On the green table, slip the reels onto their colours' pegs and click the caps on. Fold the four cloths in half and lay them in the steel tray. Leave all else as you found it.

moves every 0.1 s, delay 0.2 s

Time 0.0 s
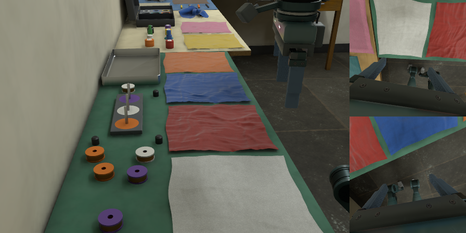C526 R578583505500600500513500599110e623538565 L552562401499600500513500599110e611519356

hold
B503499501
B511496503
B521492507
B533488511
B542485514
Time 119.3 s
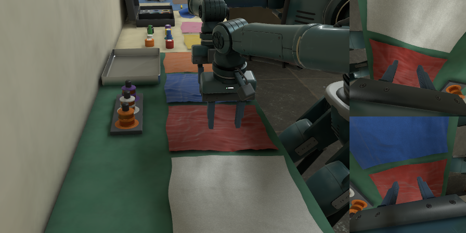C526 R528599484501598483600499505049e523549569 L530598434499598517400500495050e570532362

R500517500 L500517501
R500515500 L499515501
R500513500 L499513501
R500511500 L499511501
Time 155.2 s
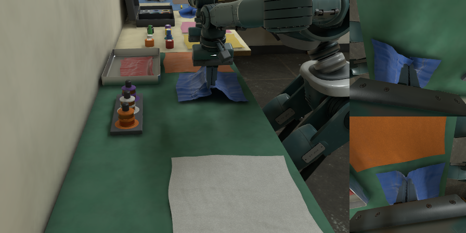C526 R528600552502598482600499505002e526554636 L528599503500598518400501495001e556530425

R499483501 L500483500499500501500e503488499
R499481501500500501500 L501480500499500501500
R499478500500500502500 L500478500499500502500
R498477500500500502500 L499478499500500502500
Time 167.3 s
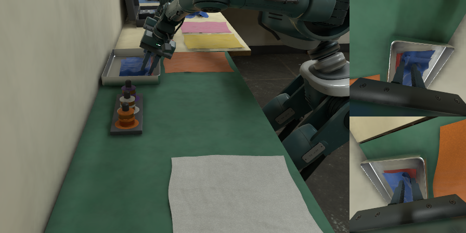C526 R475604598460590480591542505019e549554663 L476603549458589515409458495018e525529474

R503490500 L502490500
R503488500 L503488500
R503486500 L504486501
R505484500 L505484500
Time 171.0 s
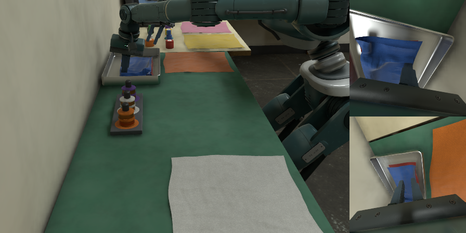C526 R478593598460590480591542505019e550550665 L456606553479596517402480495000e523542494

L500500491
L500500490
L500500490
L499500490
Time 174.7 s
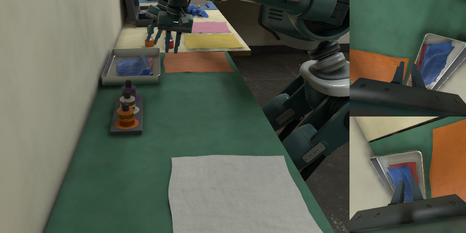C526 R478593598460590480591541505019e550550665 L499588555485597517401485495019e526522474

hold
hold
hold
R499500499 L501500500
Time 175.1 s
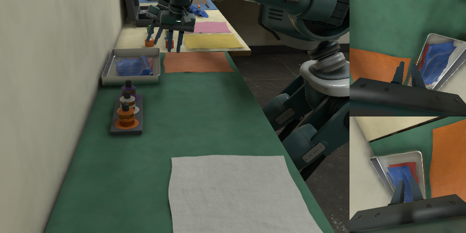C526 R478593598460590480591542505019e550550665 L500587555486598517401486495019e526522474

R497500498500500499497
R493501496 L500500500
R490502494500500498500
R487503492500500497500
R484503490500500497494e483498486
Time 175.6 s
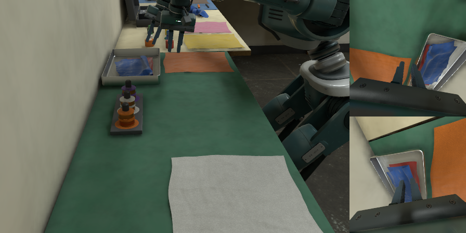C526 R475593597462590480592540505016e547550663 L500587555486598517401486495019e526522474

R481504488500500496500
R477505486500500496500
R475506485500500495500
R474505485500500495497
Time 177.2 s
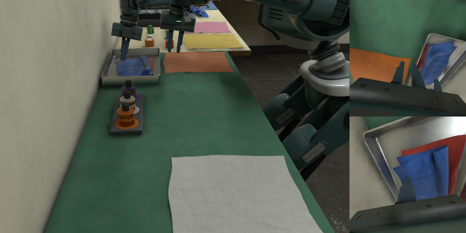C526 R451606583480596481598521506000e525554635 L500587555486598517401486495019e526522474

R501501502
R502501504
R503500504
R503500504
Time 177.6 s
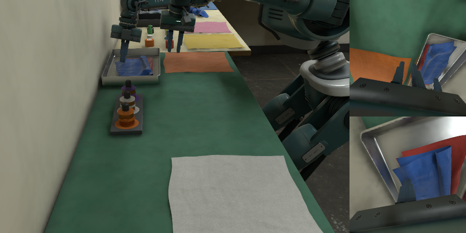C526 R451607584481596481598520506000e525554635 L500587555486598517401486495019e526522474

R503500505
R502500505
hold
R501500500
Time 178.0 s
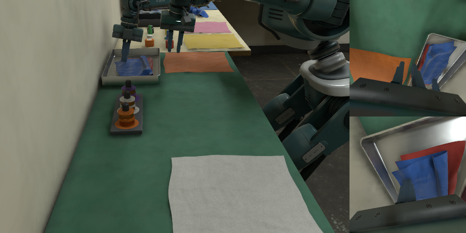C526 R452607586481596481598520506000e527554637 L500587555486598517401486495019e526522474

hold
hold
R500501501
R500502501
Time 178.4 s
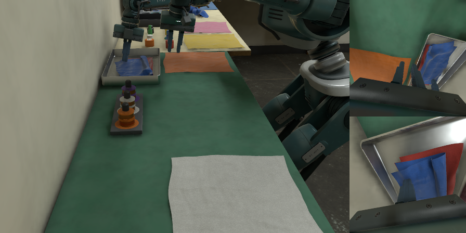C526 R453607586481596481598520506000e527554637 L500587555486598517401486495019e526522474

R500502502
R501501502
R502501503
R503500503
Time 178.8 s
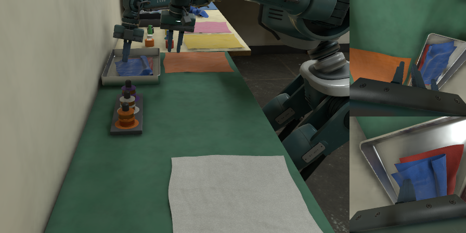C526 R453608587481596481598520506000e527554638 L500587555486598517401486495019e526522474

R503500504
R502500503
R501500502
hold
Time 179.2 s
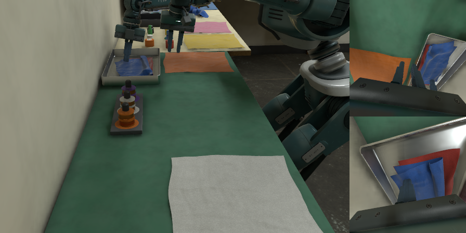C526 R454608588481596481598520506000e528554639 L500587555486598517401486495019e526522474

hold
hold
R500501500504501496500
R500501500507502492500
R500502499509501490500
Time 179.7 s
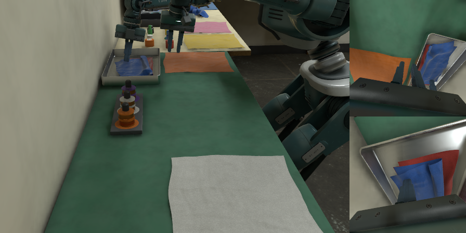C526 R454608589482597481598520506000e527554638 L500587555486598517401486495019e526522474

R500503500509501490500
R500503500508500491500
R501502500507500492500
R501502500505500495500
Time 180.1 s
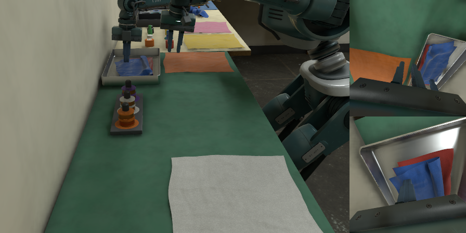C526 R454609589495600494600506505000e522552627 L500587555486598517401486495019e526522474

R500502500
hold
hold
R500501500
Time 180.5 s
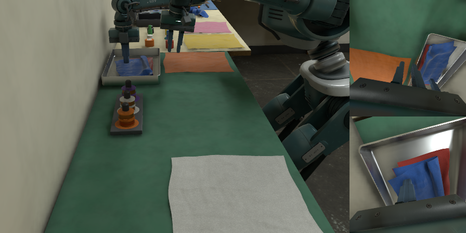C526 R454609589501600500600499506000e521551623 L500587555486598517401486495019e526522474

hold
R500500501
R501500502
R502501503
R502501503
R502500503
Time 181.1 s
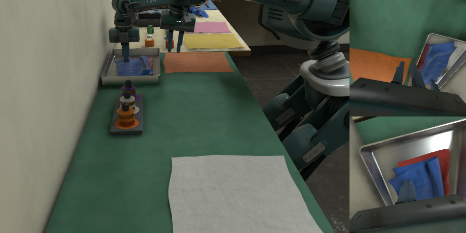C526 R454609589501600500600499506000e521551624 L500588555486598517401486495019e526522474

R502501503
hold
R501500501
hold
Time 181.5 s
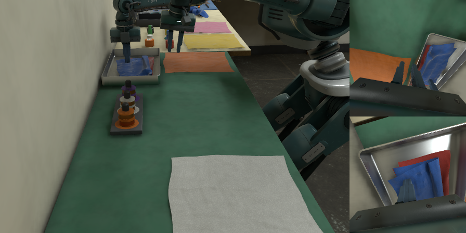C526 R455609590501600500600499506000e521551626 L500587555486598517401486495019e526522474

hold
R500499500
R500498500500500501500
R500495500500500502500
R500492501500500502500
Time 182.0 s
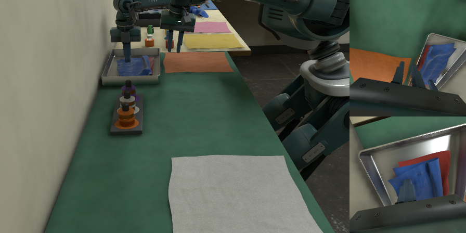C526 R455609591501600500600499506000e522551626 L500587555486598517401486495019e526522474

R501491502500500503500
R504493504500500505500
R507497507500500506500
R510500510499500506500
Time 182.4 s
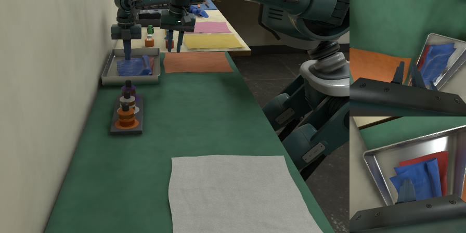C526 R456606591497600500600504505000e523550631 L500587555486598517401486495019e526522474

R510501510499500506500
R509501509500500506500
R507501507500500506500
R506503505500500505500
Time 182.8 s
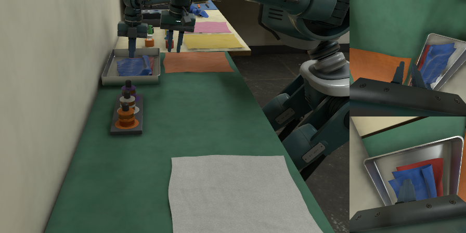C526 R459606595487599499599513505000e528551641 L500587555486598517401486495019e526522474

R505504503500500503500
R505504501500500502500
R506502501
R507500502
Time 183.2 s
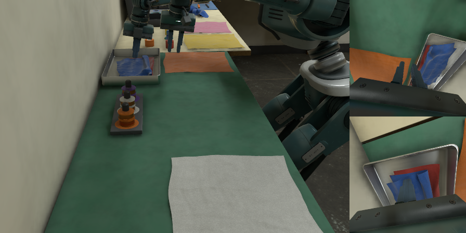C526 R462607597481598499598519506000e531552645 L500588555486598517401486495019e526522474

R507500502
R507500501
R507500501
R507500501
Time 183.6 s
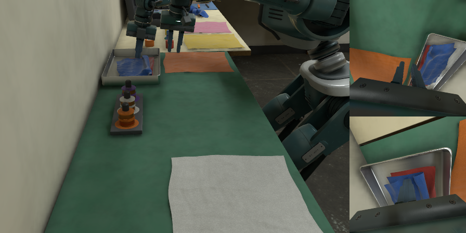C526 R465607597480598499598520506000e533552648 L500587555486598517401486495019e526522474

R507500501
R507500501
R507500502
R507500502
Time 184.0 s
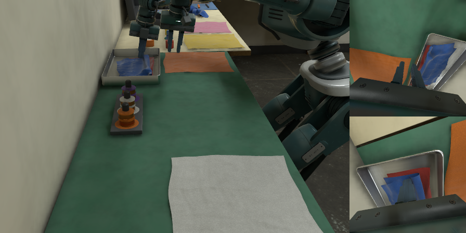C526 R468607598480598499598520505000e534552650 L500587555486598517401486495019e526522474

hold
hold
hold
R502500500
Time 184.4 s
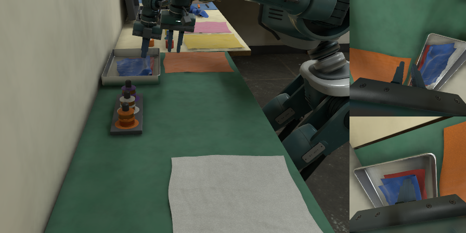C526 R470607598480598499598520505000e535552651 L500587555486598517401486495019e526522474

R505500501
R506500501
R506500501
R505500501
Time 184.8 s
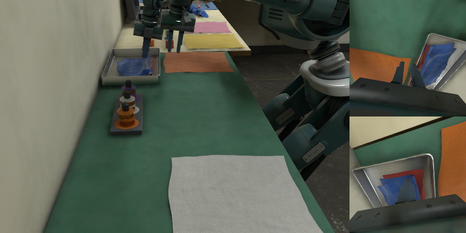C526 R471607599480598499598520505000e536552652 L500587555486598517401486495019e526522474

R505501501
R503501501
hold
hold
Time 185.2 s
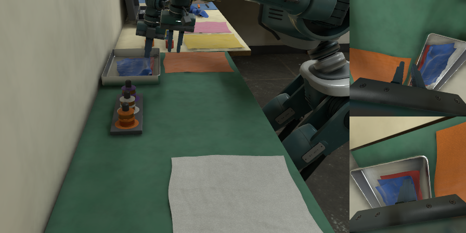C526 R473607599480598499598520506000e537552653 L500587555486598517401486495019e526522474

hold
R500498500500500501500
R499495499
R498491499
R497489499500500501500
R494488499500500502500
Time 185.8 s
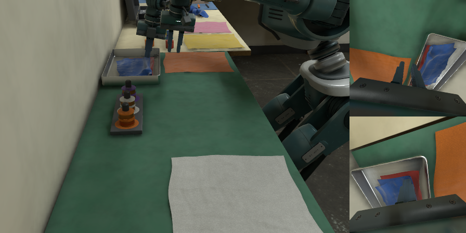C526 R473606599480598499598521505000e537551653 L500587555486598517401486495019e526522474

R489488497500500503500
R480492495500500506500
R473497493499500508500
R469501493499500510500
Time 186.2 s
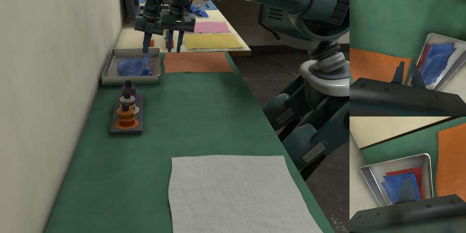C526 R470601598476597499597524505000e535550652 L500587555486598517401486495019e526522474

R467502493500500510500
R469501493500500510500
R471501493500500509500
R474501494499500508500
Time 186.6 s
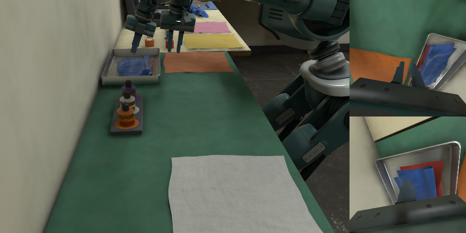C526 R457602595463593498593537505000e532551647 L500587555486598517401486495019e526522474

R476501495499500507500
R481503496500500506500
R487507498500500504500
R493510499500500503500
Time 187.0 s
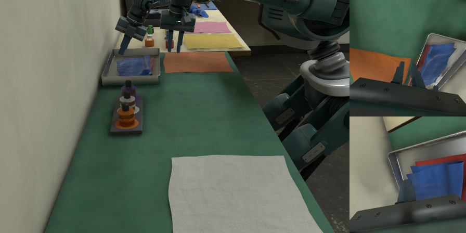C526 R446602592453588497588547505000e529553642 L500587555486598517401486495019e526522474

R496511500
R498509499
R498507500
R499506500
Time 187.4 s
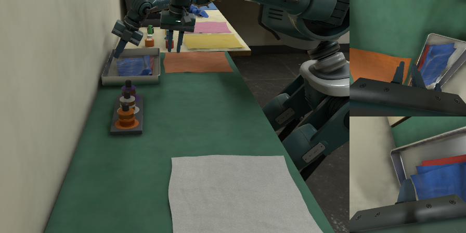C526 R443606592451587497587550505000e529555641 L500587555486598517401486495019e526522474

R500505500
R501504500
R500503500
R500503500
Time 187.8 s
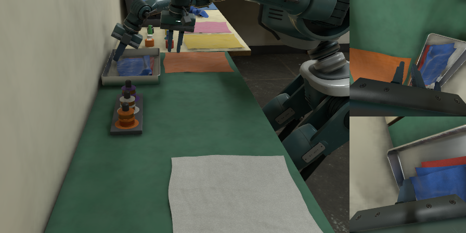C526 R443608592450587497587550505000e529555640 L500587555486598517401486495019e526522474

R500502500
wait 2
R501502501
R501502502
R501502503
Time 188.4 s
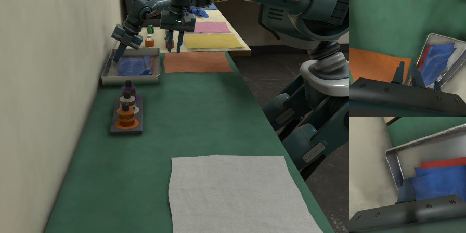C526 R443609592450587497587550505000e529556640 L500587555486598517401486495019e526522474

R502502504
R502502505
R503502506
R503502506
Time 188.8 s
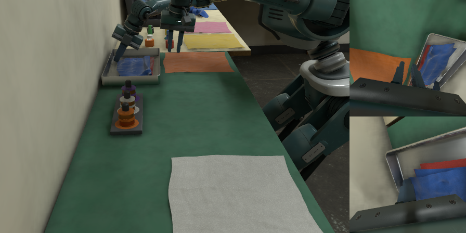C526 R443609593450587497586550505000e529556642 L500587555486598517401486495019e526522474

R502502506
hold
hold
hold
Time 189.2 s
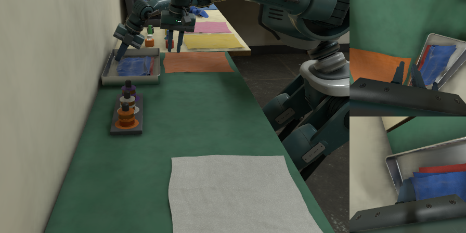C526 R444609595450587497586550505000e530556643 L500587555486598517401486495019e526522474

R501502501
R501502502
R501502503
R501502504
R501502505
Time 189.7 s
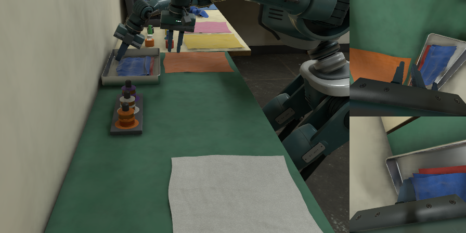C526 R444609595450587497586550505000e531556644 L500587555486598517401486495019e526522474

R501502506
R501502506
R501502504
R501502503
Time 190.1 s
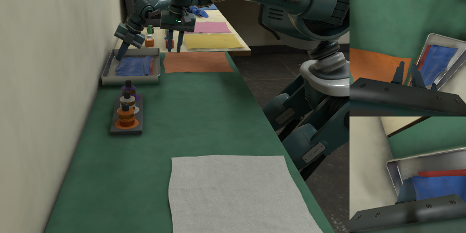C526 R445609597450587497586550505000e531555645 L500587555486598517401486495019e526522474

hold
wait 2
R501499501
R501496501
R501490501
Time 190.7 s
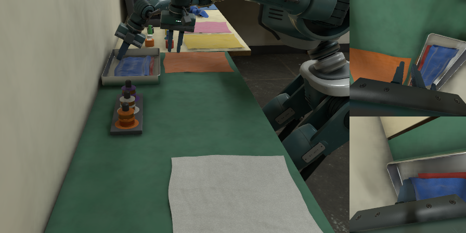C526 R445609598450587497587550505000e532555645 L500587555486598517401486495019e526522474

R502484500500500499510
R507480501499500497506
R512478503498499496508
R520475505498499493500 L501501501
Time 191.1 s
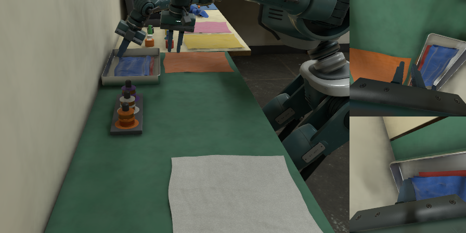C526 R446604598451587497587549505000e532553646 L500587555486598517401486495019e526522474

R527475506497499490512 L502502502500500500503
R533479509497498489500 L505503503
R539487512496498489504 L506503505500500499500
R543495514496499489500e521493523 L508505507500500498500
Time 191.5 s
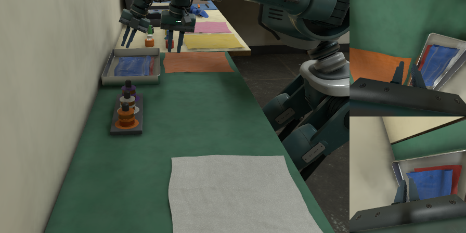C526 R455594600461592493592539504012e536548652 L501588555486598517401486495022e526522474

R545500515496499488506 L510507508500500498504
R547502515496499488500 L513508509500500497500
R546503515496499489504 L515509511500500497503
R546504515496499489500 L517510513500500497500
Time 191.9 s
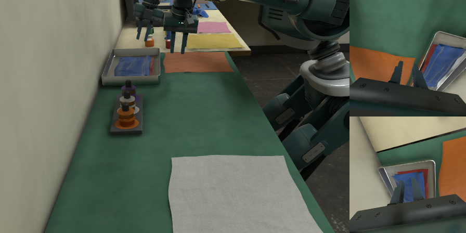C526 R473592606476596488597524505022e545546662 L504590558488598517401489495026e525523477

R546505514497499490503 L518511514500500497500
R545508512498499491500 L518511514500500496500e498504515
R543511510499500493500 L517511513500500497504e499502513
R540512509500500495500 L515511512500500497500
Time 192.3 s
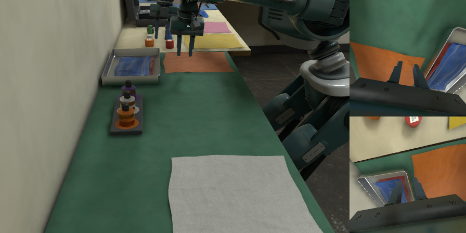C526 R492593613490598483599511505029e557546670 L511595564493598517400494495029e524525482

R538512508500500495504 L514511510
R533511507500500496500 L511511507501500498500
R529511506500500496500 L509512504
R525511505500500497500 L506512502500500499500
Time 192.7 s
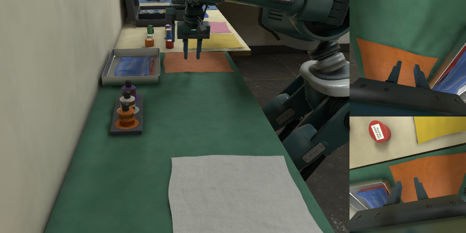C526 R509598616498598482600503505033e568545675 L518599568496599517400497494033e524527487

R520512504 L505512501
R514513503500500499500 L503511500
R509514501 L503509500
R505513500500500499500 L502507500
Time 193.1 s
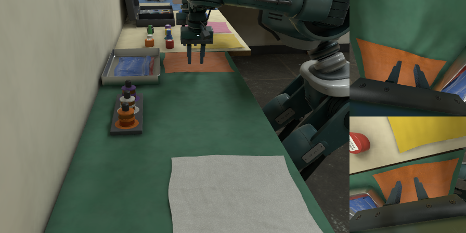C526 R518603618501598482600500505033e575545677 L520604569498599517400499495033e523530488

R503511500 L502506500
R502508501 L501504500500500499500
R501505501 L501502500
R501502500
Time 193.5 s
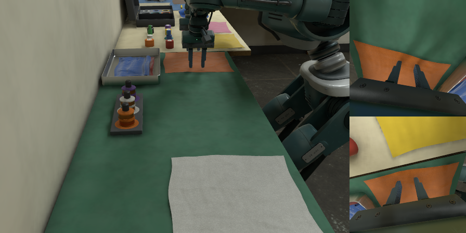C526 R520608619502598482600499505033e576545678 L521607569498599517400499495033e523531488

hold
R500500500
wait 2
L500501500
R500501500 L500502500
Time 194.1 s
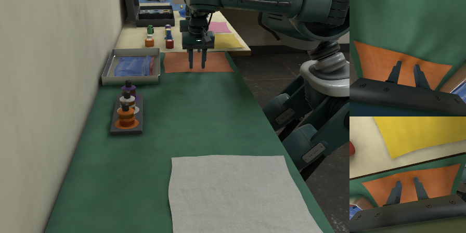C526 R521609619502598482600499505033e576545678 L521607569498599517400499495033e523532488

R501503500 L501504500
R501504500 L501504500
R501503500 L501504500
R500502500 L501503500
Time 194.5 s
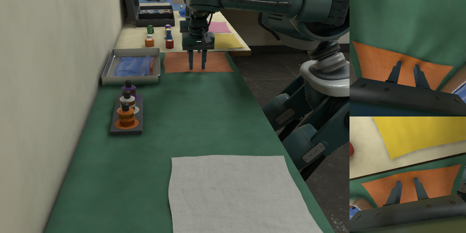C526 R521610619502598482600499505033e576545678 L521609569499599517400499495033e523532488

R500502500 L501502500
L500502500
hold
hold
R502501500500500500493 L502502500500500500493
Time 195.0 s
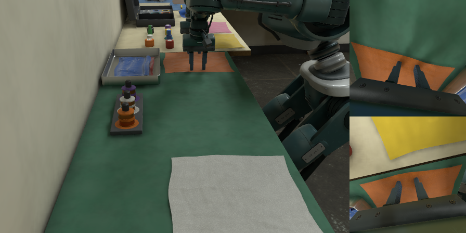C526 R521610619502598482600499505033e576545678 L522610569498599517400499495033e523533488

R503501500500500500490 L503502500500500500490
R504501500 L504502500
R503501500500500499493 L503502500500500500493
R503501500 L504502500
R503501500 L503502500
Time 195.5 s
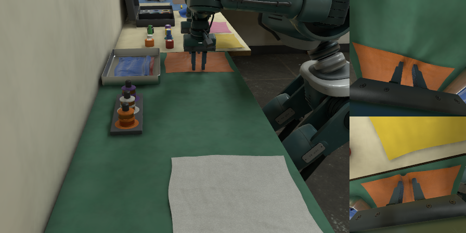C526 R522610619502598482600499505017e577545678 L523610569498599517400499494018e523533488

hold
hold
hold
R502502500500500500496 L503502500500500499496
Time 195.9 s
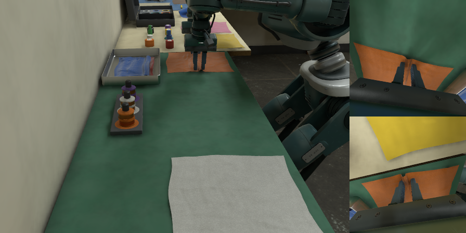C526 R523610619502598482600499505017e577545678 L523610569498598517400499494017e523532489

R503502500500500500491 L504502500500500499491
R505502500500500499491 L505502500
R504501501500500499497 L504502500500500500497
R504501501 L504502500
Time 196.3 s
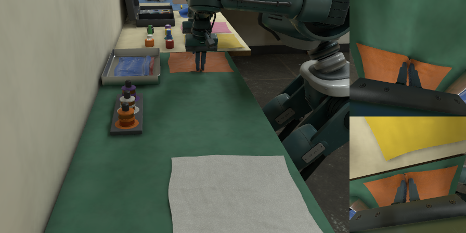C526 R524610619501598482600499505007e578545678 L524610569498598517400499494006e523532489

R504502501500500500505 L503502500500500499505
L503502500
hold
hold
